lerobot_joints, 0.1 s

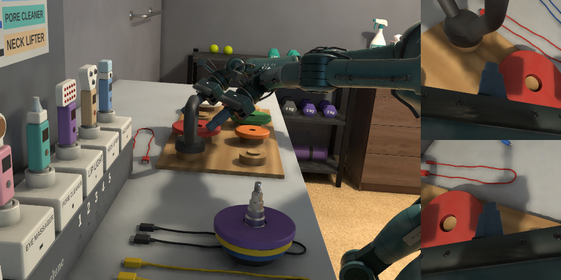R joints 74 26 -76 50 -82 37 -29, 732 -138 72, 59 52 -62, 65 -76 -1, 0. L joints 84 -13 -104 50 -137 92 110, 619 -6 71, 60 52 -61, 65 -76 0, 0. Torso joints 350. Base. Camera 336 1237 434, 21 -93 -30, -97 -24 6
{"right_j1.pos": 73.6, "right_j2.pos": 25.9, "right_j3.pos": -76.4, "right_j4.pos": 50.5, "right_j5.pos": -82.1, "right_j6.pos": 37.1, "right_j7.pos": -29.5, "right_grip.pos": 0, "left_j1.pos": 83.7, "left_j2.pos": -13.4, "left_j3.pos": -104.5, "left_j4.pos": 49.7, "left_j5.pos": -136.6, "left_j6.pos": 92.4, "left_j7.pos": 109.5, "left_grip.pos": 0, "t1.pos": 350.4, "forward.pos": 0.0, "left.pos": 0.0, "turn_left.pos": 0.0}

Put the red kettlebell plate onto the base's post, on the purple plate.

{"right_j1.pos": 71.3, "right_j2.pos": 24.8, "right_j3.pos": -75.7, "right_j4.pos": 48.9, "right_j5.pos": -81.4, "right_j6.pos": 35.2, "right_j7.pos": -32.1, "right_grip.pos": 0, "left_j1.pos": 81.4, "left_j2.pos": -14.8, "left_j3.pos": -105.7, "left_j4.pos": 46.4, "left_j5.pos": -137.5, "left_j6.pos": 90.1, "left_j7.pos": 109.9, "left_grip.pos": 0, "t1.pos": 350.5, "forward.pos": -0.2, "left.pos": 0.2, "turn_left.pos": 0.0}
